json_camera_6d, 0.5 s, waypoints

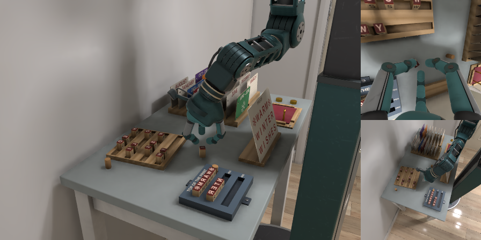R 60 45 867, -1 65 76, 85 -40 35, 23, tips 0 -20 152, 17 10 153, -17 10 152. Base. Camera 472, -1 -90 -43
{"arm": {"position": [0.060, 0.045, 0.867], "rotation": [-0.527, -0.645, 0.554, 0.850, -0.396, 0.348], "gripper": 0.023, "thumb": [0.000, -0.020, 0.152], "index": [0.017, 0.010, 0.153], "middle": [-0.017, 0.010, 0.152]}, "base": [0.000, 0.000, 0.000]}

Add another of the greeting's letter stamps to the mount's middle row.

{"arm": {"position": [0.061, 0.067, 0.879], "rotation": [-0.540, -0.640, 0.546, 0.841, -0.403, 0.360], "gripper": 0.023, "thumb": [0.000, -0.020, 0.152], "index": [0.018, 0.010, 0.153], "middle": [-0.018, 0.010, 0.153]}, "base": [0.000, 0.000, 0.000]}
